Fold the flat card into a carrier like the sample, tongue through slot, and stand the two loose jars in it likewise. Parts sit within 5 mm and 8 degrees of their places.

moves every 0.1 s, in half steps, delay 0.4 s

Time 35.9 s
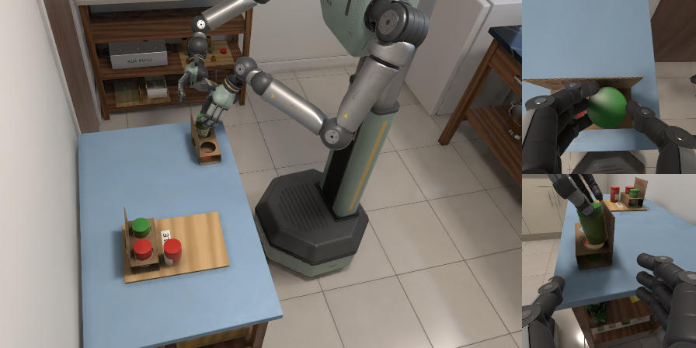C548 R463779588503534406401489493087t500436646i523541646m500541646r477541647e522715681 L475767551445583488479500598042t500528644i523480645m500468647r477474646e579732504

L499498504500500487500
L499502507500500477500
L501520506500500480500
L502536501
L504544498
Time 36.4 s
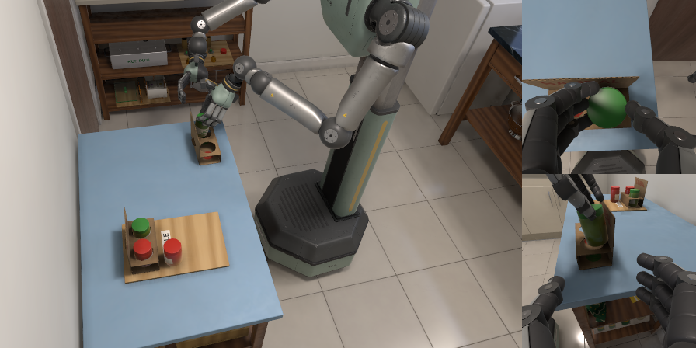C548 R463779588503534406401489493087t500436646i523541646m500541646r477541647e522715681 L474767551447584489480500598042t500528644i523480645m500468647r477474646e578732505

L505552497t500489498m500518496
L500534497
L501516498e497496495
L506508499t500486496m500515496r500505499e495496496
Le498498499
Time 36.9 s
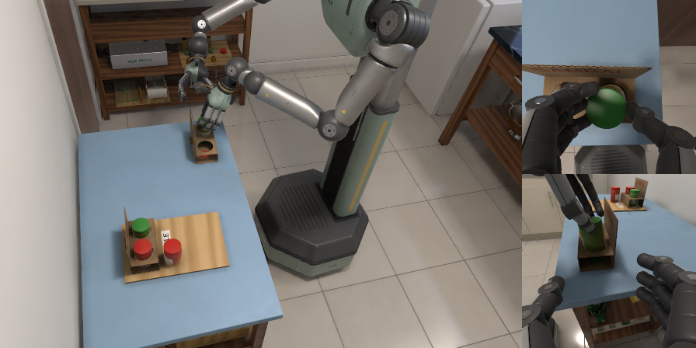C548 R463779588503534406401489493087t500436646i523541646m500541646r477541647e522715681 L475775552457589489480502598042t500528644i523480645m500467647r477474646e577734515

hold
L502504497
L501502498501500498500
L498498499502500491500
L496494502502500484500
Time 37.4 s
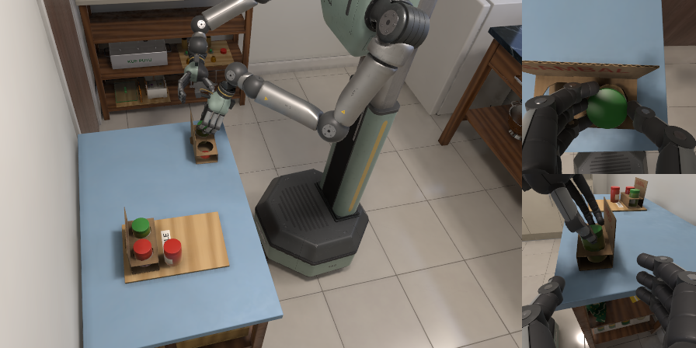C548 R463779588503534406401489493087t500436646i523541646m500541646r477541647e522715681 L474778552456589489479502598042t500529644i523480645m500468646r477475646e577734513

L495492503502500481500
L493494502504500482500
L496498499501500488500
L501502498
L504500498500500500500
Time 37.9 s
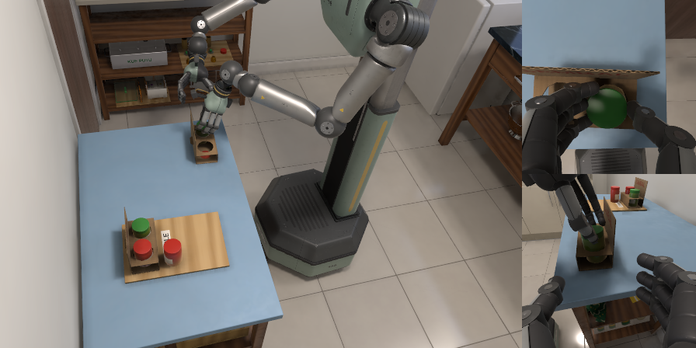C548 R463779588503534406401489493087t500436646i523541646m500541646r477541647e522715681 L473778553464593490480502598042t500528644i523480645m500468647r477475646e576734518

hold
hold
hold
L501500498t500490497m500511498r500504499
L501502498t500497499m500504499r500501500
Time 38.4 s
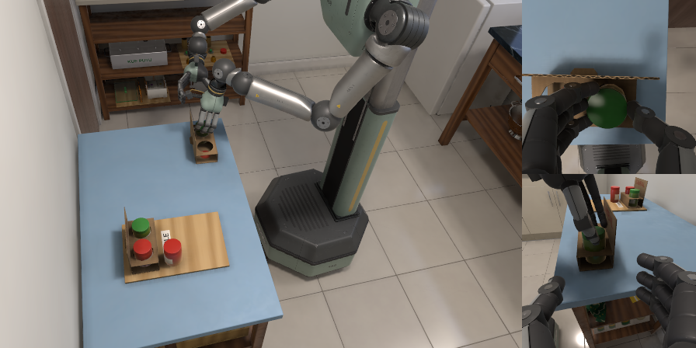C548 R463779588503534406401489493087t500436646i523541646m500541646r477541647e522715681 L473779553470595492480502598042t500528644i523480645m500468646r477475646e573733525

Lt500501500m500499500r500499500
Li500499500
Li500498500m500499500r500499500
L504498498t500501500m500499500r500499500
L510478497t500502500i500496500m500497500r500496500
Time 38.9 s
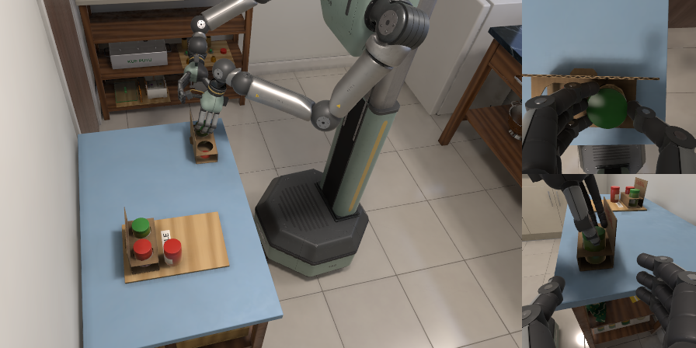C548 R463779588503534406401489493087t500436646i523541646m500541646r477541647e522715681 L473779553470595492480502598044t500529644i523480645m500468646r477474646e573733525

L515456491t500507500i500490501m500494500r500491500
L523444467500494503500t500512500i500484502m500491500r500489501
L531442438498488506500t500513500i500483502m500489500r500487501
L532448414499484507500i500486501m500491500r500490501
L528456400499484507500m500495500
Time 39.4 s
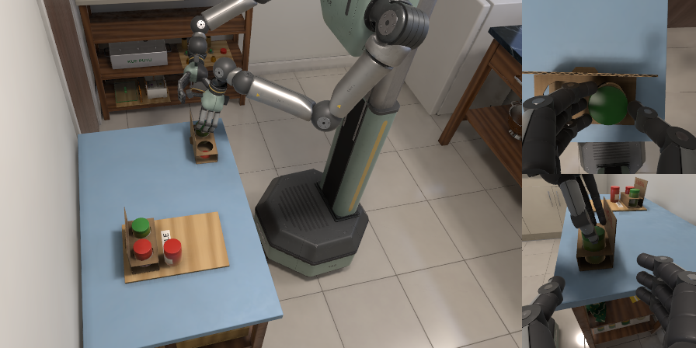C548 R463779588503534406401489493087t500436646i523541646m500541646r477541647e522715681 L473776553470595492480502598048t500532645i523477645m500465646r477472646e573734525

L513472390498486506500m500499500
L495488384498488503500i500498500m500501500
L483500380498488503500m500502500
L478504379499490504500i500499500
L478504379499492504500
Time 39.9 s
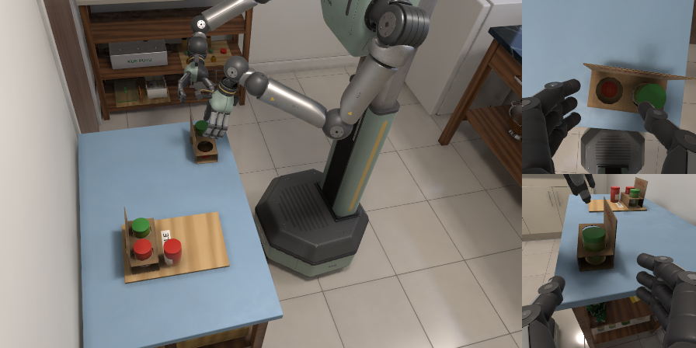C548 R463779588503534406401489493087t500436646i523541646m500541646r477541647e522715681 L481763532466593487469502595073t500544645i523458647m500454647r477457647e582737520

L478506379499490504500
L480506380498490506500
L480506377496490505500
L480506377498490503500e468480460
L478504379499490504500e466476456
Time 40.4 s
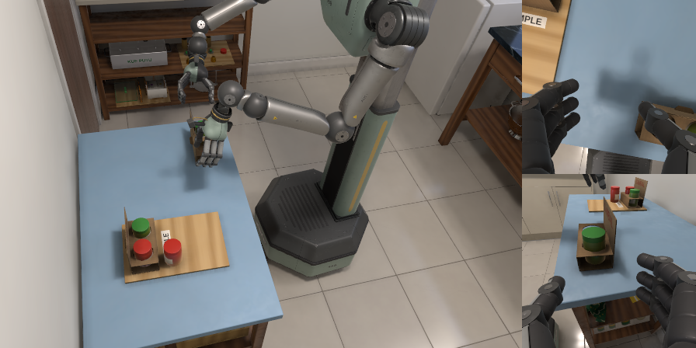C548 R463779588503534406401489493087t500436646i523541646m500541646r477541647e522715681 L476763499465592483460501592072t500545645i523457647m500456647r477457647e583736515

L478506379498490506500e469472452
L480506380498492506500e468468450
L481504378499492504500
L482504381499490504500
L481504388499490504500
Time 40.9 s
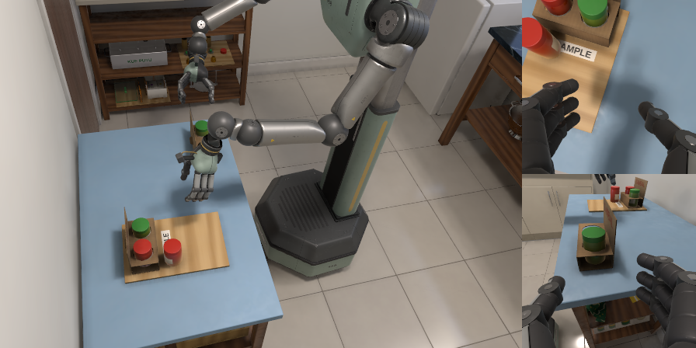C548 R463779588503534406401489493087t500436646i523541646m500541646r477541647e522715681 L470766466464591479451501587072t500545645i523456647m500456647r477457647e576732507

L484504398498492503500
L489502423498494503500
L494500449498496503500
L499498479
L501496496
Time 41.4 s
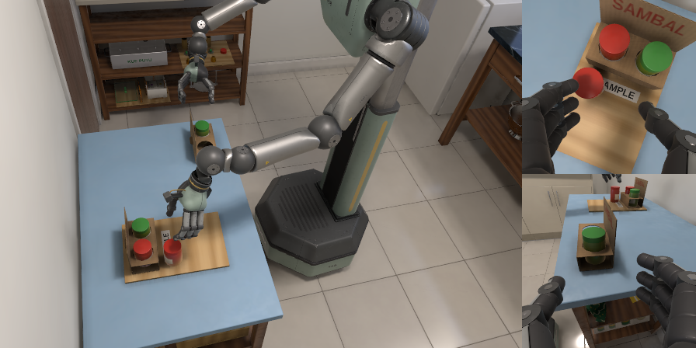C548 R463779588503534406401489493087t500436646i523541646m500541646r477541647e522715681 L465768435462589475444499583072t500545645i523456647m500456647r477457647e566722494

hold
hold
L502518504t500496500i500503500m500504500r500503499
L502534504t500493500i500507500m500507500r500507500
L502538504t500489500i500510500m500510500r500510500
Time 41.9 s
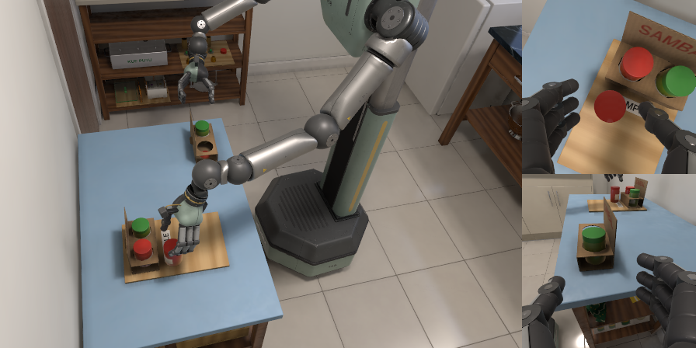C548 R463779588503534406401489493087t500436646i523541646m500541646r477541647e522715681 L463768425462588473442500582072t500545645i523456647m500456647r477457647e563715488

L500532503t500488500i500512500m500511500r500511500
L503530502t500488500i500512500m500512500r500512500
L503524502t500499500i500501500m500501500r500501500
L503514502t500494499i500503499m500503499r500503499
L503504500t500489498i500504499m500505499r500504499
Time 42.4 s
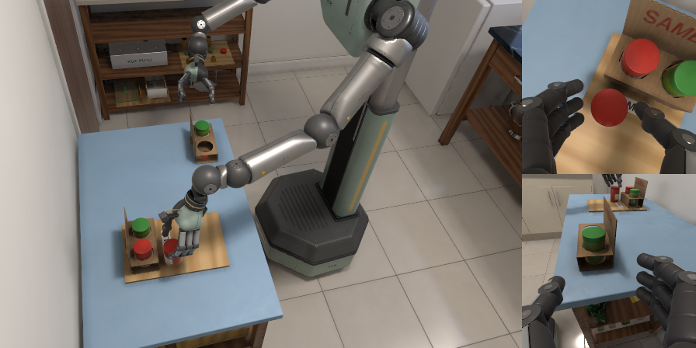C548 R463779588503534406401489493087t500436646i523541646m500541646r477541647e522715681 L463775426462588473442500582057t500538645i523463647m500463647r477464647e562715488

Lt500484496i500507498m500508498r500508498
Lt500487497i500506499m500508499
Lt500486496i500506499m500512498r500508499
Lm500513498
hold
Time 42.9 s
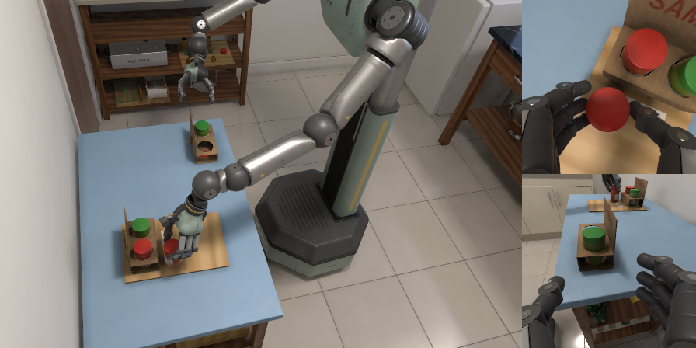C548 R463779588503534406401489493087t500436646i523541646m500541646r477541647e522715681 L463780426462588473443500582045t500531645i523472646m500468646r477472646e562715488

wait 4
L502474501
L503450505500502500500e504500495
L508438532500506500500e517518508
L520442562500508500500e526536528
L525462594500512500500e534548547
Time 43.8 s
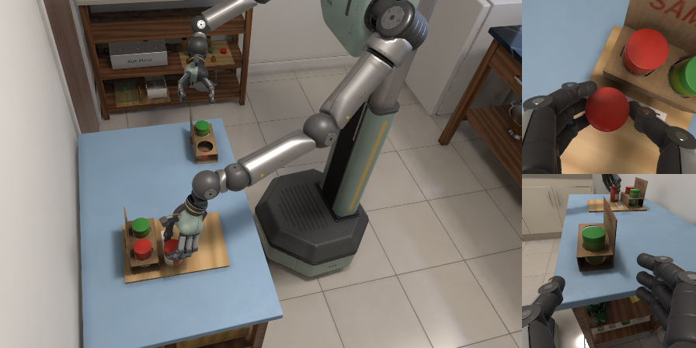C548 R463779588503534406401489493087t500436646i523541646m500541646r477541647e522715681 L463779426462588473442500582044t500529644i523477645m500468647r477473647e562715488

L529482615500516500500e541552558
L532498624500516500500e543550562
L532498622502516501500e543542559
L532498622502518501500
L533496623500518500500
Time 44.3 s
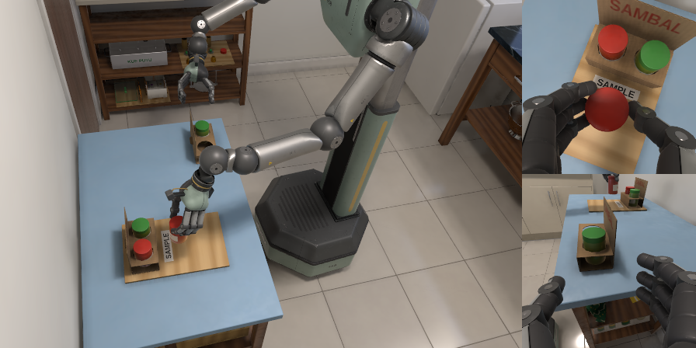C548 R463779588503534406401489493087t500436646i523541646m500541646r477541647e522715681 L467767441460588476449500586044t500529644i523477645m500468647r477473647e568723494

L533496626500518500500
L532496622500516500500
L533498620501516498500
L533498620503516500500
L530498618502516501500
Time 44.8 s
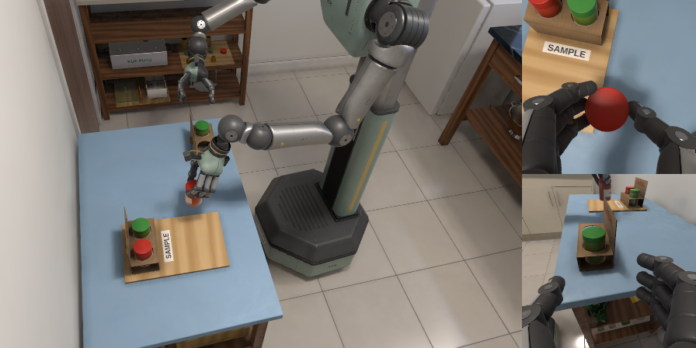C548 R463779588503534406401489493087t500436646i523541646m500541646r477541647e522715681 L475766475456588482463500593044t500529644i523477645m500468647r477473647e581735510

L523498613500516500500
L512502601501516498500
L499502591501514498500
L488504580500512500500
L483504570502512501500
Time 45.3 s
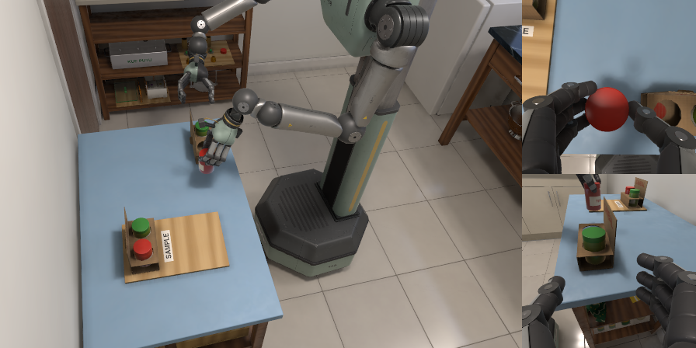C548 R463779588503534406401489493087t500436646i523541646m500541646r477541647e522715681 L482766508454588489477500597044t500529644i523477645m500468647r477473647e593740519

L485502557502510501500
L490500545500508500500
L495500522
hold
L501496498502500501500
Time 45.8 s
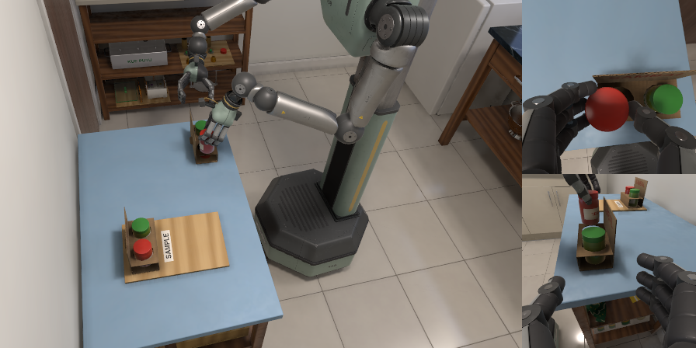C548 R463779588503534406401489493087t500436646i523541646m500541646r477541647e522715681 L479768531453588495489500599044t500529644i523477645m500468647r477473647e592739518

hold
L503500500
L501512498497500500500t500486497r500508498
L501524498496500499500e491494470
L501534496
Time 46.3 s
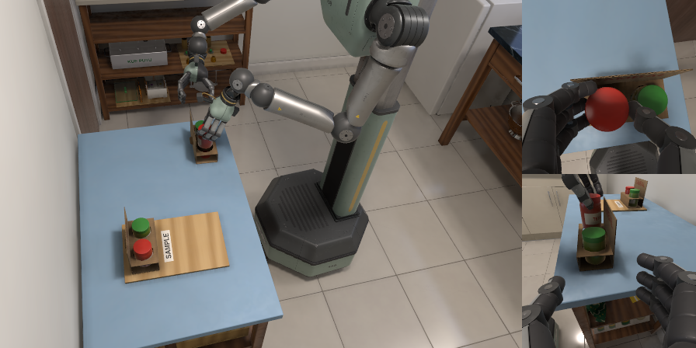C548 R463779588503534406401489493087t500436646i523541646m500541646r477541647e522715681 L477768535453588496491500600044t500529644i523477645m500468647r477473647e589739519

L502538497
L503534500
L503528500
L503522500
L503514500
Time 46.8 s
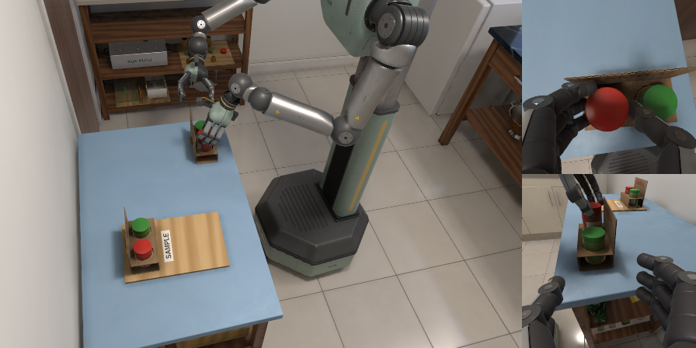C548 R463779588503534406401489493087t500436646i523541646m500541646r477541647e522715681 L477774535454588494491502600044t500529645i523477645m500468647r477473647e588738514

L503506500
hold
hold
L503504500t500493499i500501500m500507499r500504499
L503506500t500499500i500501500m500501500r500500501
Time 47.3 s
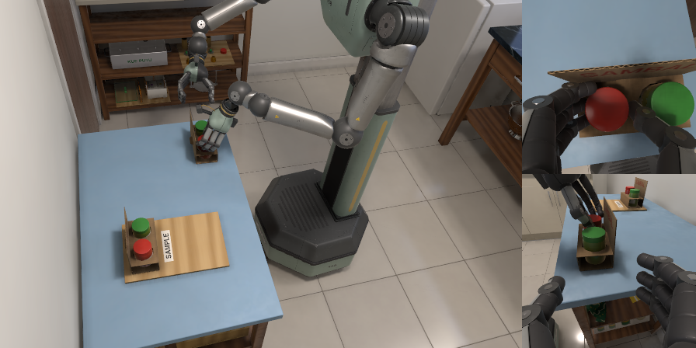C548 R463779588503534406401489493087t500436646i523541646m500541646r477541647e522715681 L477781535453588494491502600044t500529645i523477645m500468647r477473647e589737511

Lt500501500i500499500m500499500r500499500
Lt500501500
Lt500501500i500499500m500499500r500499500
L504500498t500501500i500499500m500499500r500499500
L508484499t500505500i500494500m500495500r500494500
L513466500t500509500i500487501m500493500r500490500
L524448499t500507500m500495500r500492500
